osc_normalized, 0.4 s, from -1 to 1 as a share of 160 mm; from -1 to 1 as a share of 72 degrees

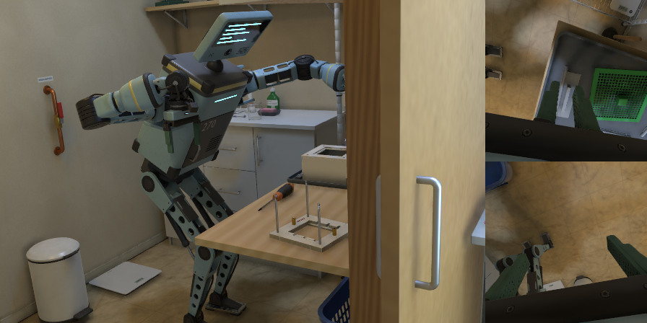R 295 -467 172, 0 0 -100, -19 -98 0, 110. L 615 354 51, -1 1 -100, 100 3 -1, 21. Base. Camera 1309 -1792 542, -50 83 -26, 86 50 -7

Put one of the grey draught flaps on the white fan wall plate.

[0.000, 0.000, 0.000, 0.000, 0.000, 0.000, -1.00, 0.045, -0.183, -0.010, 0.000, 0.000, 0.008, 0.63, 0.000, 0.000, 0.000]
